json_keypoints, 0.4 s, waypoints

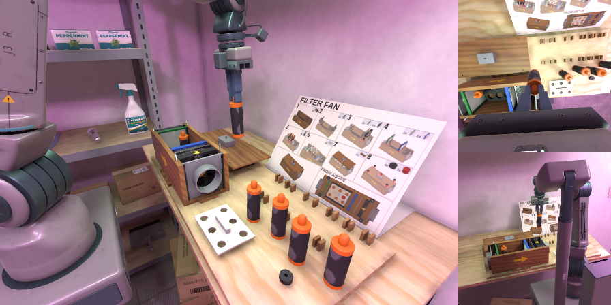R 528 31 308, 5 -1 -100, -5 -100 1, 15. Base. Camera 210 -458 416, 46 78 -42, 85 -53 -4
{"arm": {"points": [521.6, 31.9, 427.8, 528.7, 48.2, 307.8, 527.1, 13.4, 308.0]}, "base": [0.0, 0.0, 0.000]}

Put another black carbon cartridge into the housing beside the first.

{"arm": {"points": [464.2, 169.5, 427.3, 477.4, 178.6, 308.0, 476.6, 158.6, 308.0]}, "base": [-0.1, 0.0, 0.000]}
